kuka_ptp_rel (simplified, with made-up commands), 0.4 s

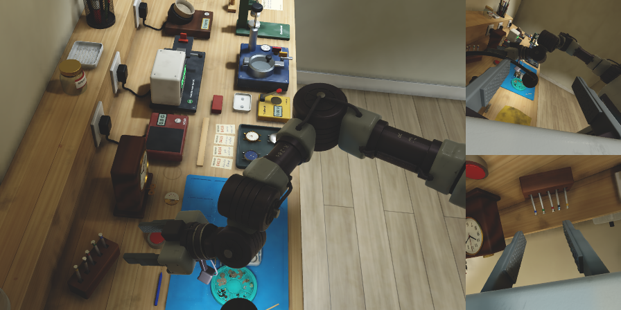R joints 83 36 -92 101 -61 -64 151, 696 -210 133, 85 -18 -50, 21 98 0, 60. L joints 65 51 -43 89 -56 52 -103, 533 129 324, -5 -100 -7, -94 3 34, 104. Torso joints 732. Camera 542 252 954, -1 -65 -76, -100 -6 7

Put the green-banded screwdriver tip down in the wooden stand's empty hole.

R: PTP_REL {A1 -0.25, A2 -0.28, A3 1.25, A4 0.72, A5 -3.59, A6 -0.22, A7 2.60}
R: GRIP(103.7)
L: PTP_REL {A1 -0.07, A2 0.03, A3 0.07, A4 0.12, A5 0.04, A6 -0.05, A7 0.06}
